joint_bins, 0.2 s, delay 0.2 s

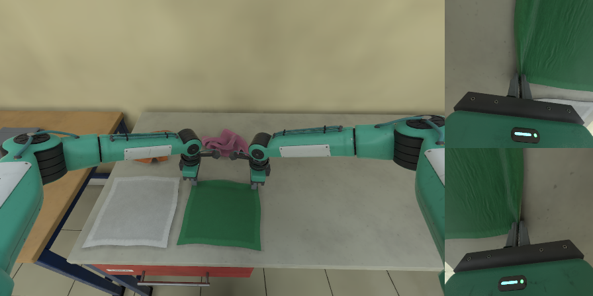R joints 82 28 -113 91 85 -65 -21, 574 -126 816, -5 1 -100, 100 -7 -5, 4. L joints 75 27 -101 86 80 -73 -33, 593 110 815, -6 0 -100, -99 9 6, 4. Torso joints 688. Base. Head 0 46. Camera 136 0 1480, 69 0 -72, 0 -100 0

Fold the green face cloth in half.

132 131 128 138 123 127 135 3 130 131 128 138 123 128 137 6 128 128 128 128 128 128
